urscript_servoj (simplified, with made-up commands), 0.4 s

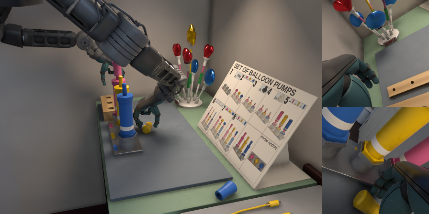R joints 45 2 -85 47 94 -69 -124, 391 52 803, 7 15 -99, -91 42 0, 43, tips 15 18 124, 23 76 125, 6 76 125, -10 40 66. L joints -44 15 12 126 11 -48 13, 297 354 895, -1 0 -100, -98 -18 1, 61, tips 15 -9 125, 23 -84 126, 6 -85 126, -10 -40 66. Torso joints 531. Base. Camera 176 -911 1285, 25 89 -38, 96 -27 -1
right: servoj([0.7827, 0.0434, -1.4823, 0.8196, 1.6412, -1.2075, -2.1619])
right: rq_move(140)
right: set_thumb([0.015, 0.018, 0.124])
right: set_index([0.023, 0.076, 0.125])
right: set_middle([0.006, 0.076, 0.125])
right: set_ring([-0.010, 0.040, 0.066])
left: servoj([-0.7597, 0.2576, 0.2041, 2.1939, 0.1952, -0.8347, 0.2287])
left: rq_move(94)
left: set_thumb([0.015, -0.009, 0.125])
left: set_index([0.023, -0.084, 0.126])
left: set_middle([0.006, -0.085, 0.126])
left: set_ring([-0.010, -0.040, 0.066])
set_torso([0.531])
set_base([0.000, 0.000, 0.0000])

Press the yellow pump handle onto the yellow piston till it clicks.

right: servoj([0.7739, 0.0229, -1.4788, 0.7727, 1.6407, -1.2036, -2.1910])
right: set_index([0.024, 0.076, 0.125])
right: set_ring([-0.010, 0.041, 0.065])
left: set_thumb([0.015, -0.008, 0.125])
left: set_index([0.023, -0.085, 0.126])
left: set_middle([0.006, -0.084, 0.126])
